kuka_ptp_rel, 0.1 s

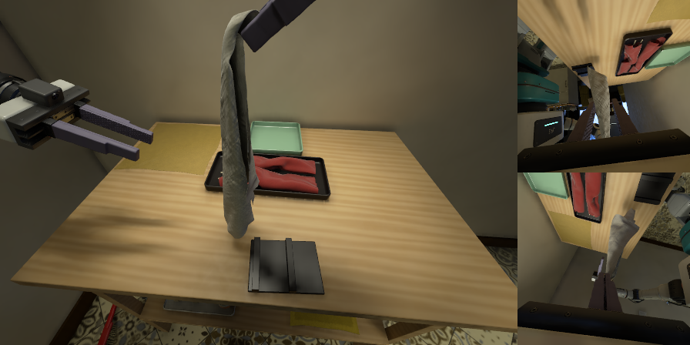R joints 114 33 -70 92 126 -71 -24, 423 38 401, 8 77 -63, -99 -1 -14, 2. L joints 92 79 -84 93 -25 80 104, 425 252 234, 2 -91 -40, 100 2 0, 40. Torso joints 316. Base. Head 6 43. Camera 153 8 440, 73 7 -68, 10 -100 0

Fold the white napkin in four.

R: PTP_REL {A1 1.32, A2 -1.43, A3 0.00, A4 -1.68, A5 -0.40, A6 -1.68, A7 0.31}
R: GRIP(0.0)
L: PTP_REL {A1 -1.56, A2 0.20, A3 -0.72, A4 -0.57, A5 1.57, A6 -0.19, A7 -2.65}
SET_torso({t1 2.9})
